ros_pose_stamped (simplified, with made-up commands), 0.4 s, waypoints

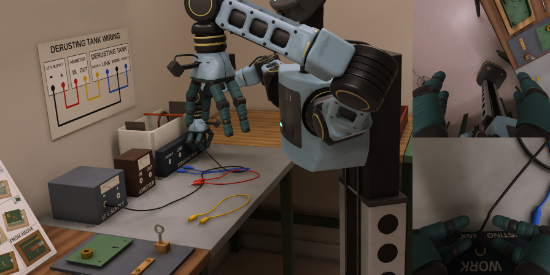R 281 -664 39, 0 -1 -100, 57 82 -1, 29, tips 19 -23 109, 19 23 109, -19 23 109, -19 -23 109. L 362 358 408, 0 0 -100, 43 -90 0, 112, tips 19 66 131, 19 -66 131, -19 -66 131, -19 66 131. Base. Camera 506 1359 664, -12 -96 -27, -99 14 -7
right_pose: {position: {x: 0.2809, y: -0.6642, z: 0.0387}, orientation: {x: 0.299, y: 0.954, z: -0.003, w: 0.000}}
right_gripper: {position: 0.0294}
right_thumb: {thumb_x: 0.0186, thumb_y: -0.0229, thumb_z: 0.1092}
right_index: {index_x: 0.0186, index_y: 0.0227, index_z: 0.1092}
right_middle: {middle_x: -0.0186, middle_y: 0.0231, middle_z: 0.1090}
right_ring: {ring_x: -0.0186, ring_y: -0.0227, ring_z: 0.1093}
left_pose: {position: {x: 0.3622, y: 0.3583, z: 0.4083}, orientation: {x: -0.976, y: -0.219, z: 0.001, w: 0.002}}
left_gripper: {position: 0.1117}
left_thumb: {thumb_x: 0.0186, thumb_y: 0.0661, thumb_z: 0.1310}
left_index: {index_x: 0.0186, index_y: -0.0661, index_z: 0.1310}
left_middle: {middle_x: -0.0186, middle_y: -0.0661, middle_z: 0.1310}
left_ring: {ring_x: -0.0186, ring_y: 0.0661, ring_z: 0.1310}
base: {forward: 0.0000, left: 0.0000, turn_left: 0.000}

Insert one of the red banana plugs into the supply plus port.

right_pose: {position: {x: 0.2728, y: -0.6305, z: 0.0883}, orientation: {x: 0.279, y: 0.960, z: -0.003, w: 0.000}}
right_gripper: {position: 0.0291}
right_thumb: {thumb_x: 0.0186, thumb_y: -0.0228, thumb_z: 0.1092}
right_index: {index_x: 0.0186, index_y: 0.0233, index_z: 0.1092}
right_middle: {middle_x: -0.0186, middle_y: 0.0231, middle_z: 0.1092}
right_ring: {ring_x: -0.0186, ring_y: -0.0225, ring_z: 0.1093}
left_pose: {position: {x: 0.3620, y: 0.3585, z: 0.4083}, orientation: {x: -0.976, y: -0.219, z: 0.001, w: 0.002}}
